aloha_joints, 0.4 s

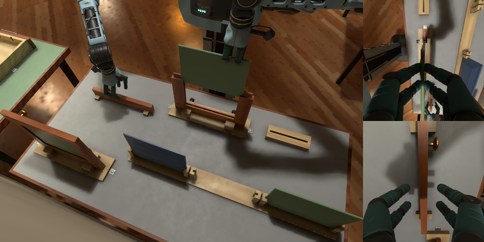R joints 93 77 -118 114 80 -66 -142, 393 -349 98, 0 0 -100, -100 0 0, 48, tips 19 -32 131, 19 32 131, -19 32 131, -19 -32 131. L joints 131 47 -101 124 -55 90 74, 330 127 384, -3 -2 -100, 100 -1 -3, 0, tips 18 6 130, 19 -9 131, -19 -8 131, -19 7 130. Torso joints 766. Base. Camera 875 212 910, -46 -25 -85, -38 92 -6
[2.281, 0.826, -1.768, 2.171, -0.961, 1.575, 1.295, 0.00, 0.018, 0.006, 0.130, 0.019, -0.009, 0.131, -0.019, -0.008, 0.131, -0.019, 0.007, 0.130, 1.621, 1.349, -2.064, 1.983, 1.390, -1.159, -2.476, 0.43, 0.019, -0.032, 0.131, 0.019, 0.032, 0.131, -0.019, 0.032, 0.131, -0.019, -0.032, 0.131, 0.766, 0.000, 0.000, 0.000]

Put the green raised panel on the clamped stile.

[2.257, 0.840, -1.787, 2.202, -0.996, 1.543, 1.299, 0.00, 0.018, -0.024, 0.110, 0.019, 0.034, 0.090, -0.019, 0.036, 0.091, -0.019, -0.034, 0.093, 1.621, 1.349, -2.064, 1.983, 1.390, -1.159, -2.476, 0.43, 0.019, -0.032, 0.131, 0.019, 0.032, 0.132, -0.019, 0.032, 0.132, -0.019, -0.032, 0.132, 0.766, 0.000, 0.000, 0.000]
